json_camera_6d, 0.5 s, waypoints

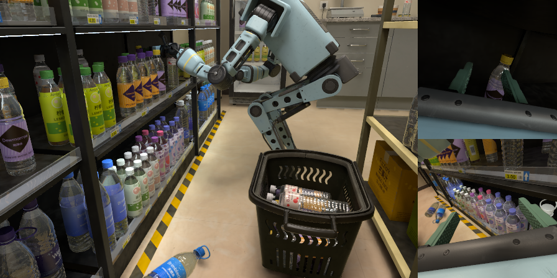R 12 -323 1759, -78 39 -49, -60 -28 75, 110. L -348 -493 1628, -87 -19 46, 50 -32 80, 54. Base. Camera 843, -2 -93 -35
{"right": {"position": [0.012, -0.323, 1.759], "rotation": [-0.157, -0.877, -0.454, -0.604, -0.278, 0.747], "gripper": 0.110}, "left": {"position": [-0.348, -0.493, 1.628], "rotation": [0.003, -0.928, -0.373, 0.501, -0.322, 0.804], "gripper": 0.054}, "base": [0.000, 0.000, 0.000]}

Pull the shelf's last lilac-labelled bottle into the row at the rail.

{"right": {"position": [0.012, -0.323, 1.759], "rotation": [-0.158, -0.877, -0.454, -0.602, -0.279, 0.748], "gripper": 0.110}, "left": {"position": [-0.408, -0.533, 1.723], "rotation": [-0.005, -0.923, -0.385, 0.755, -0.256, 0.603], "gripper": 0.054}, "base": [0.000, 0.000, 0.000]}
